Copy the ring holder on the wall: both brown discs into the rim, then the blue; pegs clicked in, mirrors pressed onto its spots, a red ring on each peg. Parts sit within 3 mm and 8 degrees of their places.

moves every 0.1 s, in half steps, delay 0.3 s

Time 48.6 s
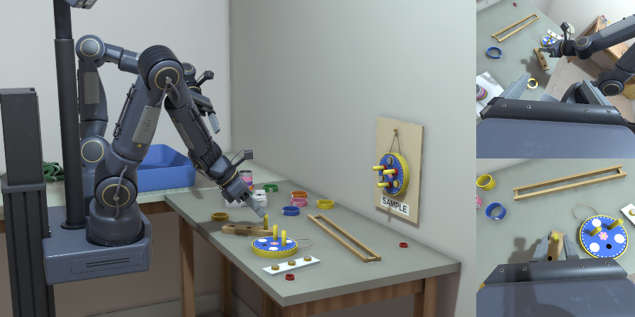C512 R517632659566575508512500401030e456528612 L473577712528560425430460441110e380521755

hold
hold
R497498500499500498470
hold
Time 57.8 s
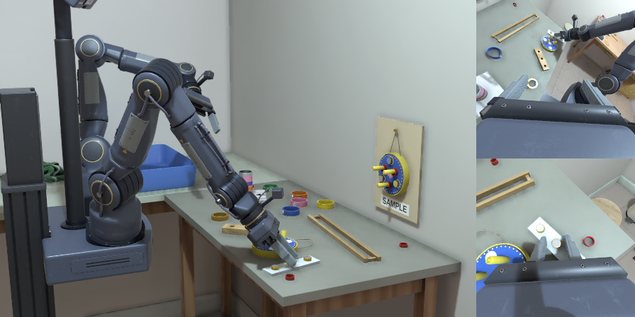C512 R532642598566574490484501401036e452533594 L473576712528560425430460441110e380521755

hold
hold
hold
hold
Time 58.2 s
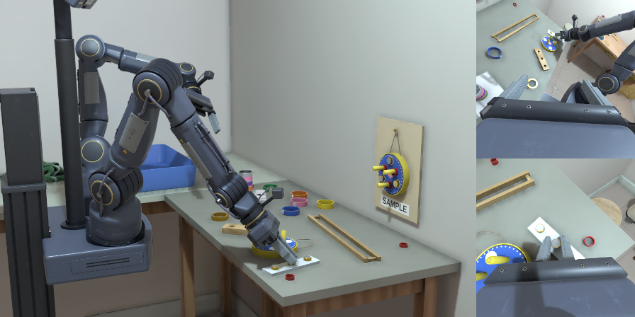C512 R532642598566574489484500401018e452533595 L473576712528560425430460441110e380521755

hold
R498480501
R496458505
R487444524
R479442547500502500500
R469448571500504500500
R461460584500504500500
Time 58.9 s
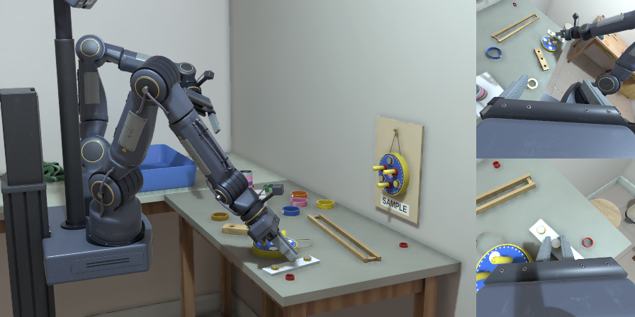C512 R532637599566574489484500401018e447528599 L473576712528560425430460441110e380521755

R454472591500506500500
R455480593500506500500
R459490585
R465498579500504500500
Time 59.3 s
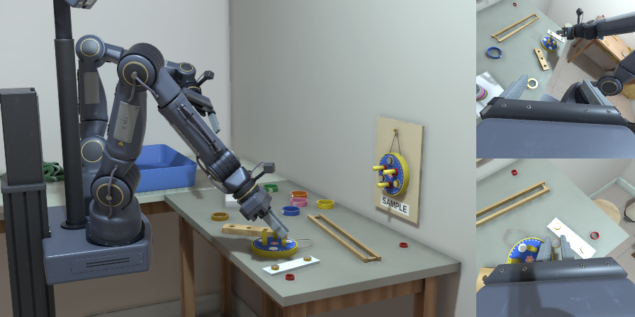C512 R525628614566574488482500402018e439523606 L473577712528560425430459441110e380521755

R474502557
R482504540
R491502519
R495500506
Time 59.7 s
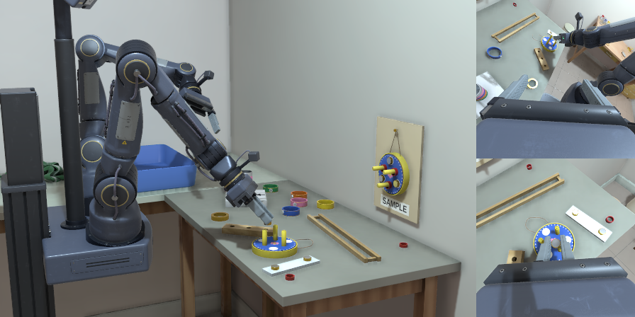C512 R518626629566574486479500402018e439522607 L473576712528560425430460441110e380521755

hold
hold
R497512500
R498526501500502500500
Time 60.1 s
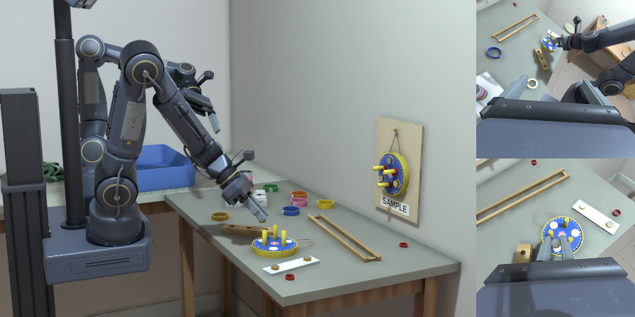C512 R516627634565574485478500402018e442523608 L473576712528560425430460441110e380521755

R500540500
R500544500
R497540500
R497532500
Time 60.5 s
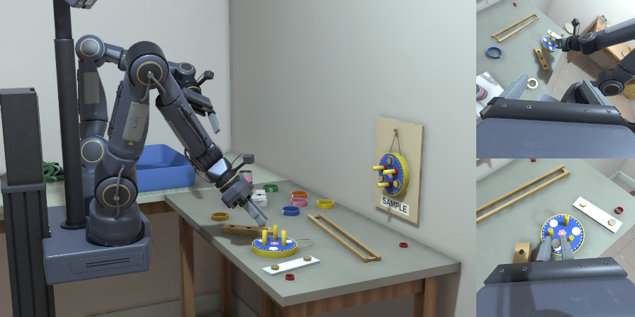C512 R516630635565574485477500403018e444523609 L473576712528560425430460441110e380521755

R497524500
R497518500
R497514500
R499514498
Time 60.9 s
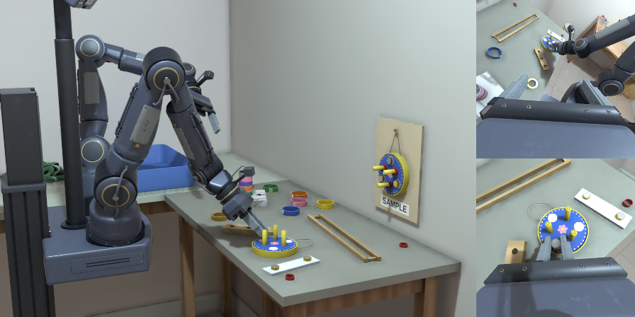C512 R516638634565574485477500403018e454527611 L473576712528560425430460441110e380521755

hold
hold
hold
hold
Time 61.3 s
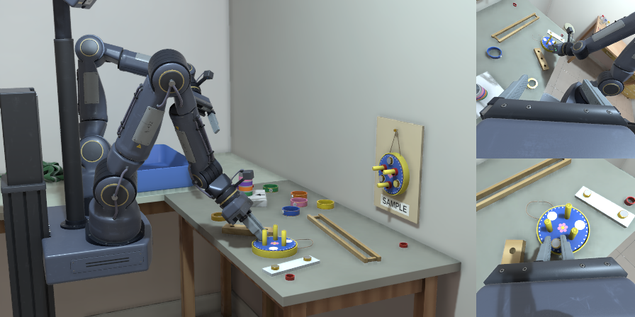C512 R516640635566573484477500403018e458528612 L472576712528560425430460441110e380520755

R499508498
R499502498502500503510
R499502498502500503508
hold
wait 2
